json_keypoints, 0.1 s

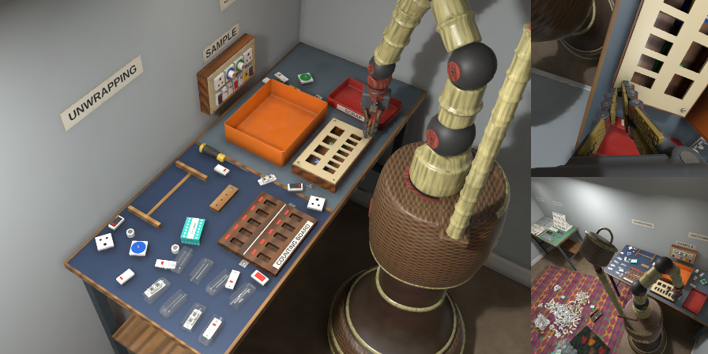R 246 -279 63, 0 1 -100, 100 3 0, 8. Base. Camera 248 1228 1474, 16 -64 -75, -97 -24 0
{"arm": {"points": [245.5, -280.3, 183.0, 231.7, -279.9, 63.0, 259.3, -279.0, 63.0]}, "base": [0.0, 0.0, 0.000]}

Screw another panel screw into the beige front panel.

{"arm": {"points": [242.7, -278.8, 183.5, 234.1, -274.2, 63.5, 252.0, -283.9, 63.5]}, "base": [0.1, -0.2, 0.000]}
